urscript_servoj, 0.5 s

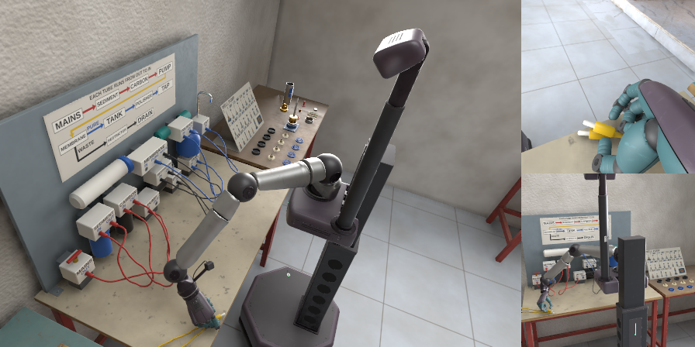R joints -48 90 17 45 23 70 -89, 252 492 23, -32 -34 -88, -73 69 0, 14, tips 17 26 107, 17 67 108, 7 43 74, -10 40 66, -22 39 60. Torso joints 779. Base. Camera 44 1063 1161, 19 -76 -62, -93 -35 14
servoj([-0.8312, 1.5652, 0.3010, 0.7877, 0.4101, 1.2194, -1.5514])
rq_move(218)
set_thumb([0.017, 0.026, 0.107])
set_index([0.017, 0.067, 0.108])
set_middle([0.007, 0.043, 0.074])
set_ring([-0.010, 0.040, 0.066])
set_little([-0.022, 0.039, 0.060])
set_torso([0.779])
set_base([0.000, 0.000, 0.0000])

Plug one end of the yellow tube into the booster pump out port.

servoj([-0.8358, 1.6039, 0.3021, 0.7534, 0.4071, 1.2167, -1.5574])
rq_move(217)
set_middle([0.007, 0.043, 0.073])
set_little([-0.021, 0.039, 0.060])
